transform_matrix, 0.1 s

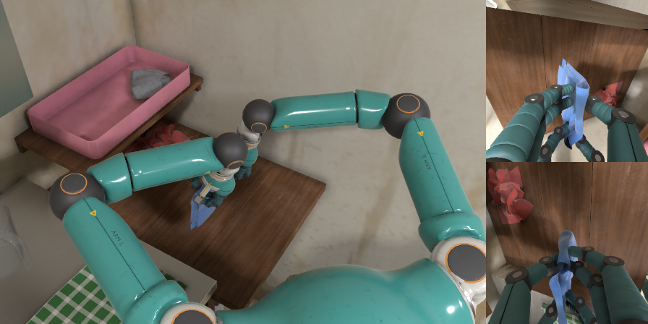R 560 41 991, 27 25 -93, -68 -63 -37, 2, tips 0 -15 144, 12 9 143, -12 -2 146. L 496 105 991, 37 15 -92, 68 62 38, 4, tips 0 24 144, 12 3 145, -12 3 146. Base. Camera -285 261 1848, 70 -22 -68, -29 -96 2
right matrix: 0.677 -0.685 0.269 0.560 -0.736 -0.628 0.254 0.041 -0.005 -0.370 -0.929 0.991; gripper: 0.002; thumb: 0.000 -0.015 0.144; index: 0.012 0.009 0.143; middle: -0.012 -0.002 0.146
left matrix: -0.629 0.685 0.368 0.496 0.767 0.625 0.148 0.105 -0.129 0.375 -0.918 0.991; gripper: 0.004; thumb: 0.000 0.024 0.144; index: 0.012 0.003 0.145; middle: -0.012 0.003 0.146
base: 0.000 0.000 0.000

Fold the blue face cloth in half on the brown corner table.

right matrix: 0.677 -0.686 0.269 0.560 -0.736 -0.627 0.254 0.041 -0.005 -0.370 -0.929 0.991; gripper: 0.000; thumb: 0.000 -0.006 0.140; index: 0.012 0.008 0.142; middle: -0.012 -0.011 0.141
left matrix: -0.629 0.684 0.369 0.496 0.766 0.625 0.148 0.105 -0.129 0.376 -0.918 0.991; gripper: 0.000; thumb: 0.000 0.012 0.140; index: 0.012 0.010 0.141; middle: -0.012 0.012 0.141
